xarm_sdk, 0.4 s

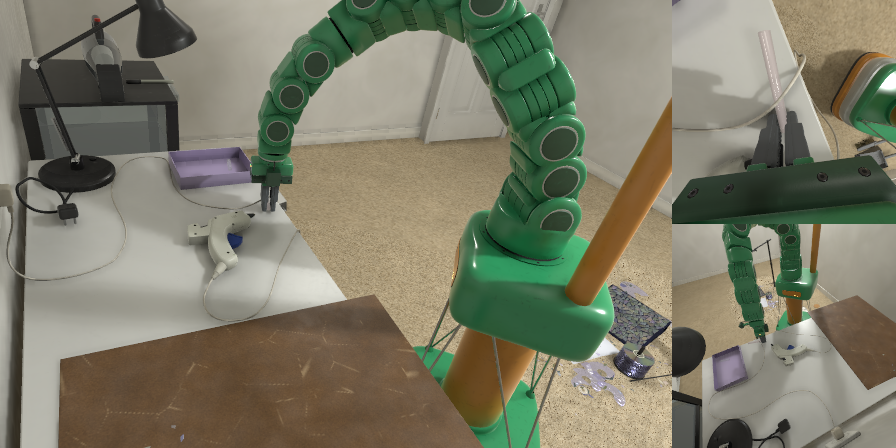R 638 26 777, 1 0 -100, -86 -51 0, 10. Camera 265 943 1388, 18 -82 -54, -94 -30 15
arm.set_servo_cartesian([638.0, 26.0, 777.0, -179.7, -0.3, -59.1])
arm.set_gripper_position(88)

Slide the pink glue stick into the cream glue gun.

arm.set_servo_cartesian([614.2, 66.7, 796.5, -179.7, -0.1, -59.1])
arm.set_gripper_position(0)
